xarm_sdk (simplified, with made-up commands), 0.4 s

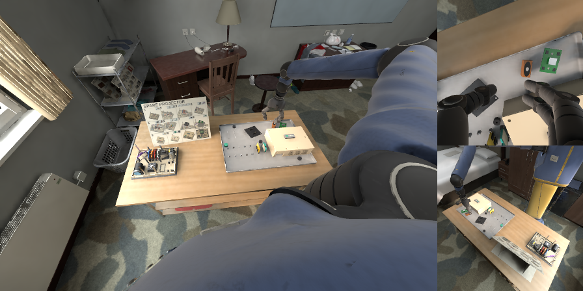R 685 -736 903, 0 1 -100, -67 -75 -1, 52, tips 0 -38 177, 15 37 178, -15 36 178. Base. Head -26 53. Camera 123 -43 1650, 54 -26 -80, -43 -90 0
arm.set_servo_cartesian([685.1, -736.4, 903.3, -179.6, 0.5, -41.8])
arm.set_gripper_position(291)
arm.move_thumb(0.0, -38.1, 176.5)
arm.move_index(15.2, 36.8, 178.2)
arm.move_middle(-15.2, 36.4, 178.0)
base.move(0.0, 0.0, 0.0)
head.move(-25.5, 52.7)

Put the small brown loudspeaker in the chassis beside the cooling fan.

arm.set_servo_cartesian([683.8, -790.6, 900.1, -180.0, -0.2, -43.5])
arm.set_gripper_position(294)
arm.move_thumb(0.0, -38.3, 176.6)
arm.move_index(15.2, 37.1, 178.3)
arm.move_middle(-15.2, 36.9, 178.1)
base.move(0.1, 0.0, 0.0)
